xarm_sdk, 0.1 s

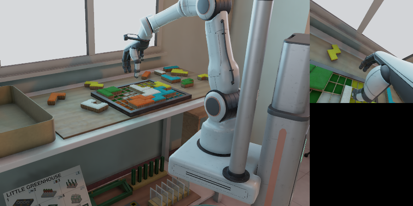R 648 -239 105, 0 1 -100, 87 -49 0, 81, tips 21 15 177, 33 118 178, 9 118 178, -14 57 94, -30 55 85. Base. Camera -276 1069 570, 47 -80 -37, -85 -52 4
arm.set_servo_cartesian([648.1, -239.5, 105.3, -179.8, -0.3, 60.6])
arm.set_gripper_position(506)
arm.move_thumb(21.1, 15.4, 176.7)
arm.move_index(33.4, 117.7, 178.1)
arm.move_middle(9.2, 118.1, 177.9)
arm.move_ring(-13.9, 57.2, 93.6)
arm.move_little(-30.5, 55.0, 85.0)
base.move(0.0, 0.0, 0.0)

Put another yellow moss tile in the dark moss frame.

arm.set_servo_cartesian([642.1, -290.1, 105.3, -180.0, 0.1, 55.6])
arm.set_gripper_position(508)
arm.move_thumb(21.1, 15.2, 176.7)
arm.move_index(33.3, 117.5, 178.1)
arm.move_middle(9.2, 118.6, 177.9)
arm.move_ring(-13.9, 57.3, 93.8)
arm.move_little(-30.2, 55.0, 85.0)
